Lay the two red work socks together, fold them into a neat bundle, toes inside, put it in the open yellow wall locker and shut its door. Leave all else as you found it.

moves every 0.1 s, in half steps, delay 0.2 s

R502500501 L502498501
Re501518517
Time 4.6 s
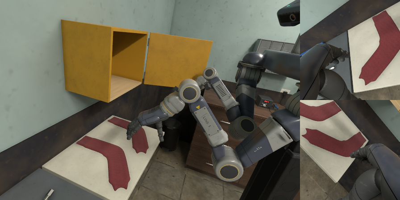C522 R558593459500600500401500510096t515488623i521606624m504606625r487607622l472604602e616585407 L509590380500600500599500489096t515512623i521394624m504394625r487393622l472396602e583598363

Re502544543
R502498501e503556560
Re503554566
Re503546566
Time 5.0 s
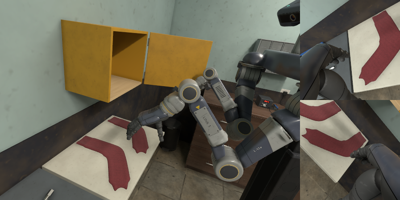C522 R557593459500600500401500511096t515488623i521606624m504606625r487607622l472604602e617590411 L509590380500600500599500489096t515512623i521394624m504394625r487393622l472396602e583598363

Re504540565
Re502534562
Re501528559
Re501524555
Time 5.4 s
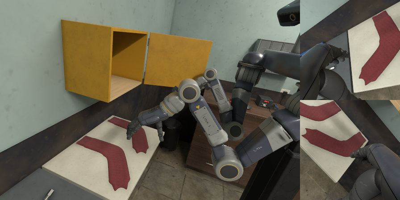C522 R557593460500600501401500511096t515488623i521606624m504606625r487607622l472604602e618600426 L509590380500600500599500489096t515512623i521394624m504394625r487393622l472396602e583598363

R504500501e500518551
Re501512534
hold
hold
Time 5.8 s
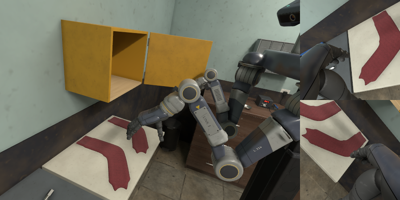C522 R558593460501600500401500511096t515488623i521606624m504606625r487607622l472604602e618606438 L509590380500600500599500489096t515512623i521394624m504394625r487393622l472396602e583598363

R497508501501500503500t500503501i500497501m500497500r500497500l500498501 L508504507500504500500t500497501i500503501m500503500r500503500l500502501
R493520502500500506500t500511501i500489501m500488500r500488500l500491504 L514510515500508500500t500489501i500511501m500512500r500512500l500509504
R491534503501500511500t500512501i500489501m500488500r500488500 L521518526500512500500t500488501i500511501m500512500r500512500
R486544504502502513500t500512500i500488500m500488500r500489500 L527524534499518502500t500488500i500512500m500512500r500512500
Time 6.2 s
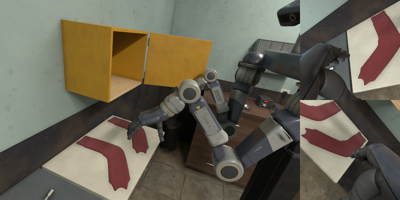C522 R557594460499600501401499510096t515489624i521604625m504605625r488605622l472603603e620607441 L510591381500600500599500487096t515511624i521396625m504395625r487395622l472397603e583598363

R482552504501502515500t500511500i500489500m500488500r500488500l501493503 L530530542499522502500t500489500i500511500m500512500r500512500l501507503
R477558507501502517500t500512500i500489500m500488500r500488500l501486503 L533534545502524501500t500488500i500511500m500512500r500512500l501514503
R475564506502502520500t500513500i500489500m500488500r500488500 L535536547502526501500t500487500i500511500m500512500r500512500
R475568506502502520500t500505500i500499500m500499500r500495500l500494501 L537536548500526500500t500495500i500501500m500501500r500505500l500506501
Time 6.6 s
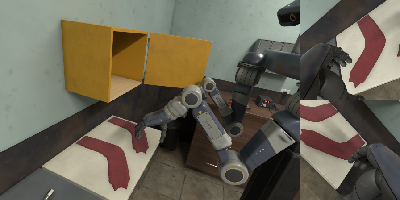C522 R552605461489599502401489511068t515505624i521587626m504588625r488588622l472593607e636611455 L516597389499600500596501473067t515495624i521413626m504412625r488412622l472407607e589602363

R473566506502502520500t501519497i500491499m500496499r500496500l500497500 L537536548500526500500t501481497i500509499m500504499r500504500l500503500
R468560506502502518500t500503500i500496500m500497500r500497500l500497500 L537536548502526501500t500498500i500504500m500503500r500502500l500503500
R462550506501502515500t501514498i500490499m500493499 L537538548502526501500t501486498i500510499m500507499
R455540508500502513500t499494501i500501500m500498500r500499500 L537538546500526500500t499506501i500499500m500502500
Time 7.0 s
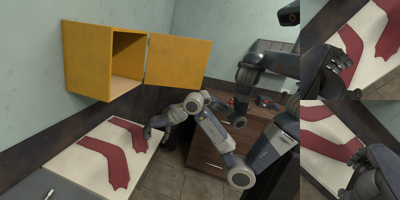C522 R546619462476597504404475512044t515521624i521578625m504581625r488580622l473582609e652608475 L523605400499600500589501454044t516479624i521422625m504419625r488420622l473418609e597605363

R446528511501502511500i500502500 L537538548500528500500i500498500r500501500
R439520513501502509500 L537536548502528501500
R434512514502504507500 L537536548502526501500
R432504513 L537536548500526500500
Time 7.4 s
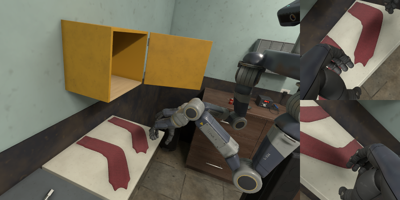C522 R534628465468594504407467514044t515519624i521577625m504577625r488578622l473580609e651608473 L531614412499600501577501437044t515482624i521423625m504423625r488422622l473420609e604608362

R432502513501504503500 L535536546500524500500
R434502514501504504500 L534534543502524501500
R442502514e437492437 L531530540502522501500
R452502511501502503500e443488449 L528528537500520500500
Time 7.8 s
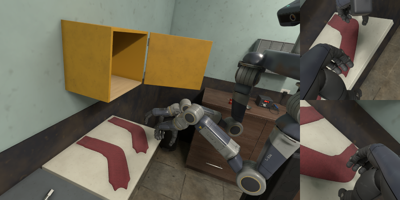C522 R520629468466594506408465516046t515517624i521577625m504577625r488578622l473580609e637611456 L538621421499600501565501424046t515483624i521423625m504423625r488422622l473420609e608609361

R464502507501502503500 L523520527500516500500
R475498506 L515512518502510501500
R489498503
L504500501
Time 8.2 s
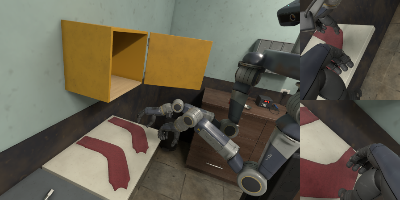C522 R508630471464593507409463517046t515517624i521577625m504577625r488578622l473580609e625609446 L544628430499600502552502415046t515483624i521423625m504423625r488422622l473420609e610609361

hold
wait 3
R503496499
R504496499
L503498499
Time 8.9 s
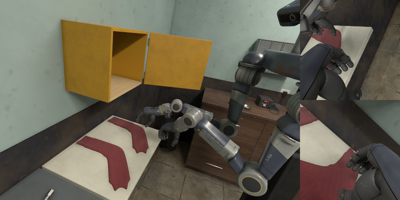C522 R507630471464593507409463517046t515517624i521577625m504577625r488578622l473580609e623608445 L544628430499600502552502414046t515483624i521423625m504423625r488422622l473420609e610609361

hold
hold
hold
B506505495
B515513485
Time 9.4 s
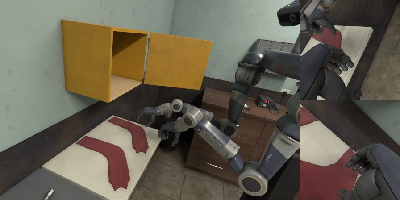C522 R507630471464593507409463517046t515517624i521577625m504577625r488578622l473580609e624608445 L544628430499600502552502414046t515483624i521423625m504423625r488422622l473420609e610609361

L497500497500500500500 B525522475
B534530468
B541535462
B545538459
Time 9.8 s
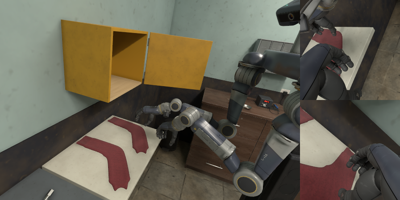C522 R505630473464593508410463521046t515517624i521577625m504577625r488578622l473580609e618608441 L540628431499600502548502412046t515483624i521423625m504423625r488422622l473420609e602609358

B545538458
B543536459
B538531464
B531526471
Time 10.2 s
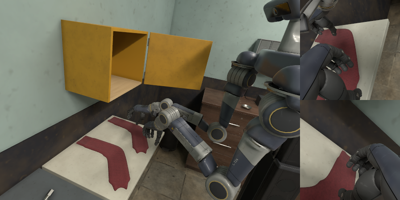C522 R491630476465593513413463532046t515517624i521577625m504577625r488578622l473580609e602608431 L521628429500600502537502407046t515483624i521423625m504423625r488422622l473420609e575609351

B521519479
B511510488
hold
hold
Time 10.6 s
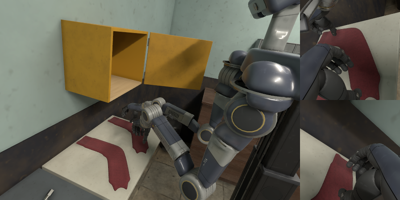C522 R483630480467593516416463540046t515517624i521577625m504577625r488578622l473580609e589609425 L508628431500600502528502404046t515483624i521423625m504423625r488422622l473420609e555610348

hold
hold
hold
hold
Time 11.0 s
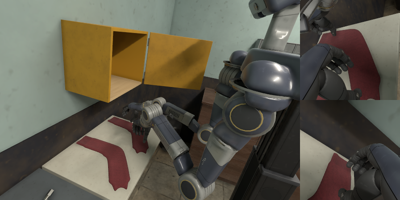C522 R484630481466593516417463541046t515517624i521577625m504577625r488578622l473580609e589609425 L509628432499600502527502404046t515483624i521423625m504423625r488422622l473420609e554610348

hold
hold
hold
hold
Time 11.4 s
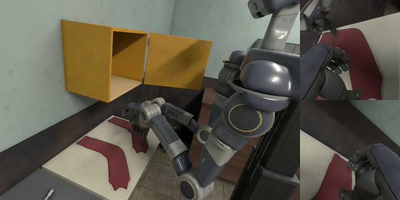C522 R483630481467593516416463541046t515517624i521577625m504577625r488578622l473580609e588608425 L508628432500600502527502404046t515483624i521423625m504423625r488422622l473420609e553609348

R492504504499500497500 L500504500
R480508508496500492500 L500510500
R465514518494500485500 L500518500
R451518526492500480500 L502526501
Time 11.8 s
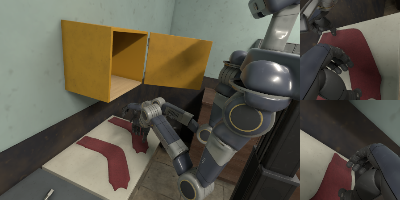C522 R483630481467593516416464541046t515517624i521577625m504577625r488578622l473580609e587608425 L508628432500600502527502404046t515483624i521423625m504423625r488422622l473420609e553609348

R444522530489500477500 L502530501500502500500
R443524532489500477500 L502532501
R451522526490500480500 L502532501
R463522521493500483500 L504530501
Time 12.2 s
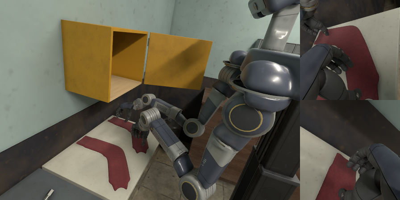C522 R473635486481598509412479543046t515517624i521577625m504577625r488578622l473580609e567600426 L508634432500600502527502404046t515483624i521423625m504423625r488422622l473420609e555610347

R477522513496500488500 L503524499
R487520506497500491500 L503522499
R496514501497500495500 L503516499
R498508499499500497500t501500500 L503510499
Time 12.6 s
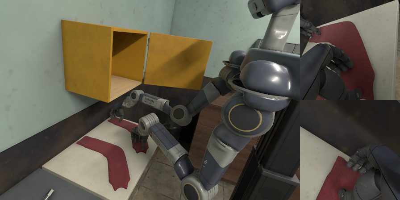C522 R464640491494600503410493543046t515517624i521577625m504577625r488578622l473580609e553591433 L508640433500600502526502404046t515483624i521423625m504423625r488422622l473420609e556610345

Lt501500500
hold
hold
Lm500500501
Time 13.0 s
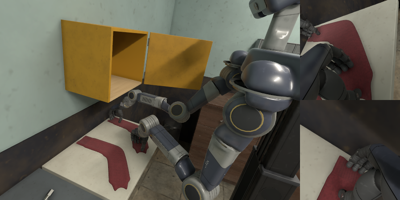C522 R463642491498600501410498543047t514516624i521577625m504577625r488578622l473580609e550588435 L508642433499600502526502404046t514483624i521423625m504423625r488422622l473420609e557610345

Rt501505500i500495500m500496500r500495500l500495500 Lt501496500i500505500m500504500r500505500l500505500
R505506497 L501508503
R508506496i500495500m500496500r500495500l500495500 L501508504m500505500r500505500l500505500
R508508496t501505500i500495500m500496500r500495500l500495500 L501508504t501496500i500505500m500504500r500505500l500505500
R508508494i500495500m500496500r500495500l500495500 L501508504t501496500m500504500r500505500l500505500
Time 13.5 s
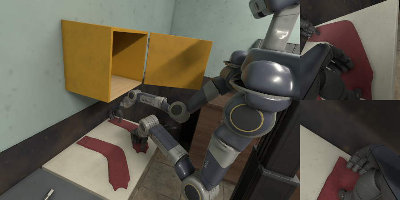C522 R463642491498600501410498543043t514517624i521574625m504575625r488575622l473576609e551588435 L508642433499600502526502404043t514483624i521425625m504425625r488426622l473424609e556610345

R508508494t500504500i500495500m500496500r500495500l500495500 L501508504t500495500i500505500m500504500r500505500l500505500
R508508494t501504500i500495500m500496500r500495500l500495500 L501508504t500501500i500505500m500504500r500505500l500505500
R510508495t501504500i500495500m500496500r500495500l500495500 L500508506i500505500m500504500r500505500l500505500
R510508495t501504500i500495500m500496500r500494500l500495500 L500508506i500505500m500504500r500505500l500505500
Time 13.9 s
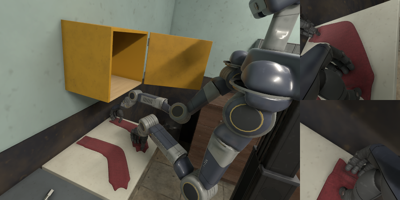C522 R464642491498600501410498543034t514521624i521568625m504570625r488569622l472570609e551589435 L508642434499600502526502404036t515481624i521430625m504430625r488432622l472430609e555610346

R510506495t501504500i500495500m500496500r500494500l500495500 L501508504i500505500m500504500r500505500l500505500
R510506495t501503500i500495500m500496500r500494500l500495500 L501508504i500504500m500504500r500505500l500505500
R508506494t500503501i500495500m500496501r500494500l500495500 L501508504i500505500m500504501r500505500l500505500
R508506494t500503501i500495500m500496501r500494500l500495500 L501508504i500504500m500504501r500505500l500505500
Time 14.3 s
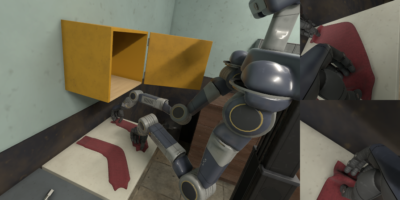C522 R466642490498600501410498543023t515526624i521563625m504565625r488562622l472564609e553590434 L507642436499600502526502404034t514485624i521436625m504436625r488438622l472436609e554610347

R511508493t500503501i500494500m500495500r500494500l500495500 L501508504i500504500m500504500r500506500l500505500
R511508493t500505500i500494500m500494500r500494500l500495500 L501508504i500505500m500505500r500506500l500505500
R510508495t500505500i500494500m500494500r500494500l500495500 L501508504m500504500r500506500l500505500
R510508495t501505500i500494499m500495500r500494499l500495500 L501508504i500504500m500504500r500506500l501505500
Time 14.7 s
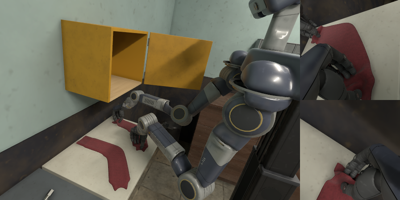C522 R467642490498600501410497543013t515531624i521557626m504560626r488554622l472558609e554591433 L507642437499600502526502404028t514485624i521442625m504441625r488444622l472442609e553609348

Rt501505500i500493498m500494499l501495500 Lt501498500i500504500m500504500r500505500l501505500
R508508496t501505500m500494499l501496500 Li500504500m500504500l500504500
Rt501506500m500495500 L503508499i500504500m500504500l500503500
Rt501501500i500499500m500495500 Li500505499m500504500
